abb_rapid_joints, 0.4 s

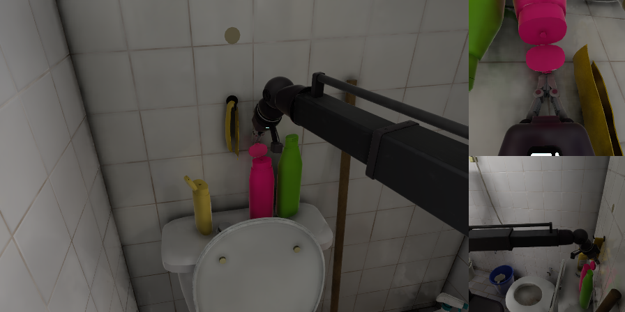R joints -16 182 187 0 -56 6, 971 267 977, 54 16 -83, -19 98 6, 0. Torso joints 639. Camera 170 452 1381, 86 -13 -49, -17 -99 -3
MoveAbsJ [-16.1,182.5,187.0,0.1,-56.1,6.3], vmax, fine, tool0;
g_MoveTo 0.0;
Set_torso [639.4];

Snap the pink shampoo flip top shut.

MoveAbsJ [-16.2,191.1,195.6,0.0,-61.8,6.4], vmax, fine, tool0;
